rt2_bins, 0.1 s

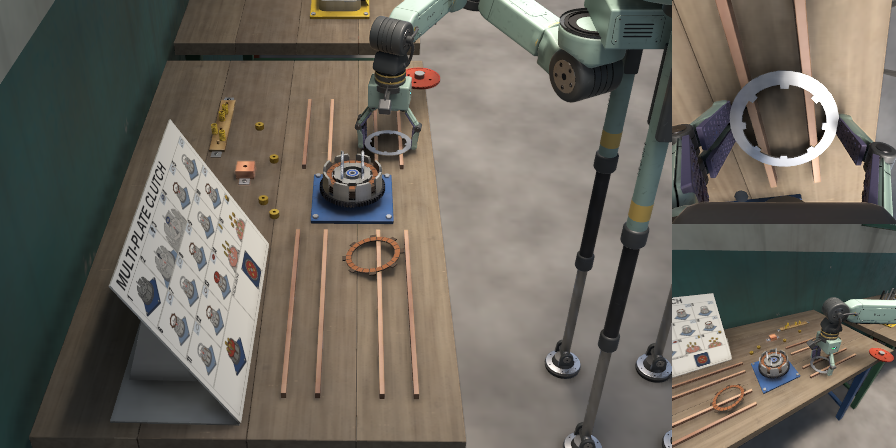R 620 6 15, 0 0 -100, -99 17 0, 97. Base. Camera 689 1672 1052, 2 -80 -60, -100 -2 -1

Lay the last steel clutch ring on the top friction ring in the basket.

0 128 128 130 128 128 128 69 128 128 128
